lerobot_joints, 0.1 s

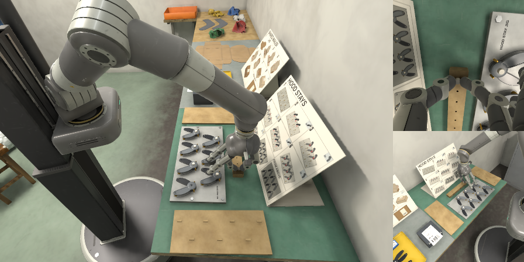R joints 58 51 42 100 -60 56 -170, 555 -252 848, -2 0 -100, -95 32 2, 6, tips 0 -17 176, 30 113 167, 0 13 178, -30 114 166. Torso joints 770. Base. Camera 307 -674 1485, 16 71 -68, 96 -27 -6
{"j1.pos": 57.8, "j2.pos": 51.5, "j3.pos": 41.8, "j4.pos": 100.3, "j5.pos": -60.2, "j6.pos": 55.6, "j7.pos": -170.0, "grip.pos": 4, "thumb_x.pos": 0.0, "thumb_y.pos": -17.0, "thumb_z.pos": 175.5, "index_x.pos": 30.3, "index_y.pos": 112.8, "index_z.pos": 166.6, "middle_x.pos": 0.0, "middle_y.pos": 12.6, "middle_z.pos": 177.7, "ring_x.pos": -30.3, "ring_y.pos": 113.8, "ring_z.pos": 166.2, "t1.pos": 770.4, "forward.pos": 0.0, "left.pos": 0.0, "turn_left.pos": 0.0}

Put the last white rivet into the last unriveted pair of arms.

{"j1.pos": 57.8, "j2.pos": 51.5, "j3.pos": 41.8, "j4.pos": 100.3, "j5.pos": -60.2, "j6.pos": 55.6, "j7.pos": -170.0, "grip.pos": 0, "thumb_x.pos": 0.0, "thumb_y.pos": -13.0, "thumb_z.pos": 174.0, "index_x.pos": 30.3, "index_y.pos": 105.8, "index_z.pos": 170.8, "middle_x.pos": 0.0, "middle_y.pos": 7.0, "middle_z.pos": 174.7, "ring_x.pos": -30.3, "ring_y.pos": 110.1, "ring_z.pos": 168.9, "t1.pos": 770.4, "forward.pos": 0.0, "left.pos": 0.0, "turn_left.pos": 0.0}
